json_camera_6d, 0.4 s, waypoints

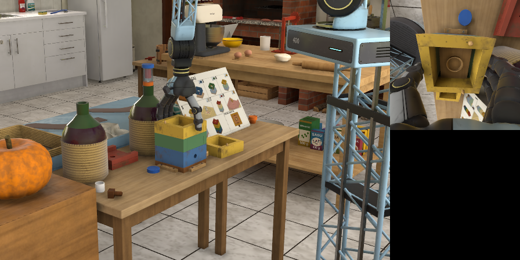R -53 -33 2173, -1 96 28, -79 -18 58, 136, tips 0 -81 176, 30 78 179, 0 78 178, -30 78 178. Base. Camera 752, 1 -96 -28
{"arm": {"position": [-0.053, -0.033, 2.173], "rotation": [-0.609, 0.217, -0.763, -0.793, -0.177, 0.582], "gripper": 0.136, "thumb": [0.000, -0.081, 0.176], "index": [0.030, 0.078, 0.179], "middle": [0.000, 0.078, 0.178], "ring": [-0.030, 0.078, 0.178]}, "base": [0.000, 0.000, 0.000]}

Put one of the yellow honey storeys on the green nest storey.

{"arm": {"position": [-0.051, -0.039, 2.172], "rotation": [-0.609, 0.215, -0.764, -0.793, -0.182, 0.581], "gripper": 0.140, "thumb": [0.000, -0.084, 0.177], "index": [0.030, 0.081, 0.178], "middle": [0.000, 0.081, 0.178], "ring": [-0.030, 0.081, 0.178]}, "base": [0.000, 0.000, 0.000]}
